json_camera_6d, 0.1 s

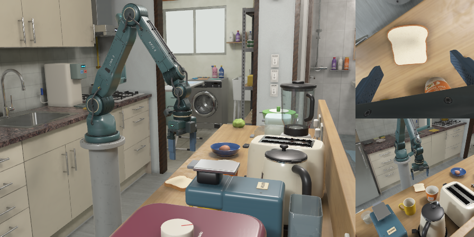R 19 119 1236, 2 98 20, 61 -17 78, 110. Camera 483, -2 -98 -20
{"arm": {"position": [0.019, 0.119, 1.236], "rotation": [-0.794, -0.105, 0.598, 0.607, -0.171, 0.776], "gripper": 0.110}}

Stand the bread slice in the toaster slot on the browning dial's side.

{"arm": {"position": [0.000, 0.150, 1.251], "rotation": [-0.733, -0.121, 0.670, 0.680, -0.160, 0.715], "gripper": 0.110}}
